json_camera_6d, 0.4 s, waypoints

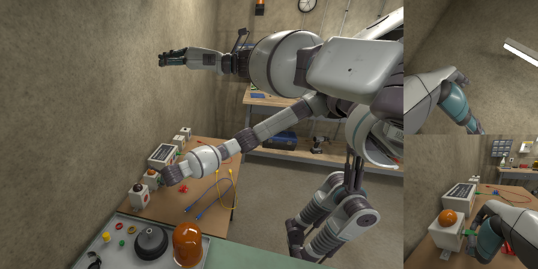R -213 259 1109, -46 67 58, 34 -48 81, 2, tips 24 42 133, 27 73 136, 9 56 79. L -74 -261 720, -60 -15 78, 80 -11 59, 119, tips 21 14 152, 30 -130 154, 6 -130 154. Base. Camera 803, -1 -87 -49
{"right": {"position": [-0.213, 0.259, 1.109], "rotation": [-0.822, -0.569, 0.007, 0.337, -0.476, 0.812], "gripper": 0.002, "thumb": [0.024, 0.042, 0.133], "index": [0.027, 0.073, 0.136], "middle": [0.009, 0.056, 0.079]}, "left": {"position": [-0.074, -0.261, 0.720], "rotation": [0.006, -0.983, -0.185, 0.799, -0.107, 0.591], "gripper": 0.119, "thumb": [0.021, 0.014, 0.152], "index": [0.030, -0.130, 0.154], "middle": [0.006, -0.130, 0.154]}, "base": [0.000, 0.000, 0.000]}

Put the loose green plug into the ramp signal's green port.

{"right": {"position": [-0.215, 0.260, 1.110], "rotation": [-0.823, -0.569, 0.008, 0.336, -0.476, 0.813], "gripper": 0.000, "thumb": [0.028, 0.059, 0.125], "index": [0.031, 0.056, 0.126], "middle": [0.009, 0.056, 0.079]}, "left": {"position": [-0.076, -0.261, 0.720], "rotation": [0.005, -0.983, -0.185, 0.800, -0.107, 0.591], "gripper": 0.119, "thumb": [0.021, 0.014, 0.152], "index": [0.030, -0.130, 0.154], "middle": [0.006, -0.130, 0.154]}, "base": [0.000, 0.000, 0.000]}
